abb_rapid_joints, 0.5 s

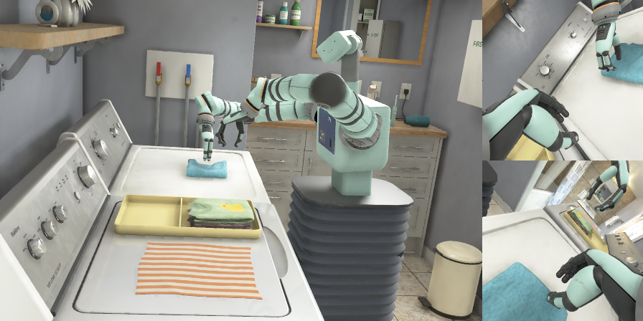R joints 69 46 -47 91 122 -87 -9, 499 -76 60, 0 0 -100, 5 100 0, 26, tips 13 20 104, 17 59 106, 3 59 105. L joints 115 73 -92 126 97 -72 89, 451 131 161, 0 0 -100, -96 28 0, 26, tips 13 -20 104, 18 -58 105, 3 -59 105. Torso joints 269. Base. Camera 676 1701 529, -16 -95 -26, -99 14 8
T_ROB_R: MoveAbsJ [68.6,45.6,-47.0,91.4,121.5,-86.9,-8.9], vmax, fine, tool0;
T_ROB_R: g_MoveTo 26.1;
T_ROB_R: Set_thumb [12.6,20.2,104.2];
T_ROB_R: Set_index [17.4,58.6,105.5];
T_ROB_R: Set_middle [3.1,59.1,104.9];
T_ROB_L: MoveAbsJ [114.9,73.1,-92.0,126.4,97.2,-71.6,88.8], vmax, fine, tool0;
T_ROB_L: g_MoveTo 26.4;
T_ROB_L: Set_thumb [12.5,-19.6,104.0];
T_ROB_L: Set_index [17.6,-58.3,104.9];
T_ROB_L: Set_middle [3.2,-58.8,105.3];
Set_torso [269.0];
Set_base [0.0,0.0,0.0];

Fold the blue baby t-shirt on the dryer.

T_ROB_R: MoveAbsJ [66.5,42.9,-48.1,90.9,117.1,-84.2,-9.8], vmax, fine, tool0;
T_ROB_R: g_MoveTo 26.0;
T_ROB_R: Set_thumb [12.7,19.7,104.2];
T_ROB_R: Set_index [17.4,58.5,105.5];
T_ROB_R: Set_middle [3.7,59.7,104.9];
T_ROB_L: MoveAbsJ [116.4,78.2,-94.6,126.2,98.9,-77.6,96.2], vmax, fine, tool0;
T_ROB_L: g_MoveTo 26.6;
T_ROB_L: Set_thumb [12.6,-19.2,104.6];
T_ROB_L: Set_index [17.5,-58.7,104.9];
T_ROB_L: Set_middle [3.3,-59.2,105.3];
Set_base [0.0,-0.2,0.0];
